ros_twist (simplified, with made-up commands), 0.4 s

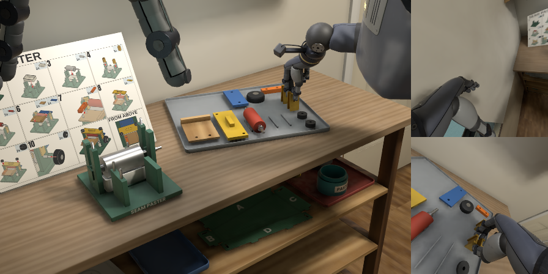R 202 -533 58, 0 0 -100, 38 -92 0, 14, tips 15 32 124, 23 62 126, 6 62 125, -10 40 61, -21 39 55. L 397 463 514, 0 0 -100, -100 0 0, 96, tips 15 12 123, 21 -106 124, 4 -106 125, -13 -107 122, -28 -104 102. Base. Camera 282 738 619, 12 -87 -48, -99 -12 -4

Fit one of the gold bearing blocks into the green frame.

right_twist: {linear: {x: 0.109, y: 0.109, z: 0.065}, angular: {x: 0.00, y: 0.00, z: 0.59}}
right_gripper: {position: 0.000}
right_thumb: {thumb_x: 0.000, thumb_y: 0.000, thumb_z: 0.000}
right_index: {index_x: 0.000, index_y: 0.000, index_z: 0.000}
right_middle: {middle_x: 0.000, middle_y: -0.003, middle_z: 0.000}
right_ring: {ring_x: 0.000, ring_y: 0.001, ring_z: -0.008}
right_little: {little_x: -0.001, little_y: 0.001, little_z: -0.006}
left_twist: {linear: {x: 0.000, y: 0.000, z: 0.000}, angular: {x: 0.00, y: 0.00, z: 0.00}}
left_gripper: {position: 0.096}
left_thumb: {thumb_x: 0.000, thumb_y: 0.000, thumb_z: 0.000}
left_index: {index_x: 0.000, index_y: 0.000, index_z: 0.000}
left_middle: {middle_x: 0.000, middle_y: 0.000, middle_z: 0.000}
left_ring: {ring_x: 0.000, ring_y: 0.000, ring_z: 0.000}
left_little: {little_x: 0.000, little_y: 0.000, little_z: 0.000}
cmd_vel: {linear: {x: 0.000, y: 0.000}, angular: {z: 0.000}}
